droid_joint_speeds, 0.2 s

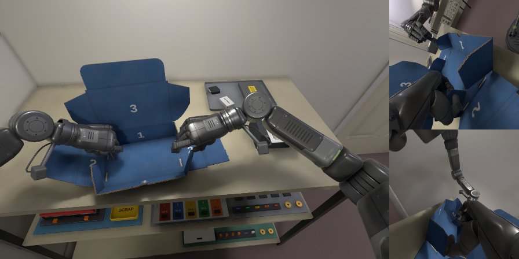R joints 50 45 -46 104 114 -61 -74, 431 -69 97, 16 51 -84, -26 84 47, 29, tips 16 17 107, 16 78 108, 6 44 74, -10 40 66, -21 39 59. L joints 67 47 -68 93 97 -56 -73, 528 149 33, 39 -7 -92, 17 99 -1, 0, tips 23 -38 103, 19 -52 109, 7 -46 61, -10 -43 55, -22 -42 51. Torso joints 238. Base. Head -13 42. Camera 115 -19 527, 67 -16 -73, -22 -98 2

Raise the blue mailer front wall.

[-0.13, -0.01, 0.22, -0.41, 0.44, -0.55, -0.92, 0.69, 0.000, 0.000, 0.000, 0.000, 0.000, 0.000, 0.000, 0.000, 0.000, 0.000, 0.000, 0.000, 0.000, 0.000, 0.000, 0.00, 0.00, 0.00, 0.00, 0.00, 0.00, 0.00, 0.99, 0.000, 0.000, 0.000, 0.000, 0.000, 0.000, 0.000, 0.000, 0.000, 0.000, 0.000, 0.000, 0.000, 0.000, 0.000, 0.000, 0.000, 0.000, 0.00, 0.00, 0.00]
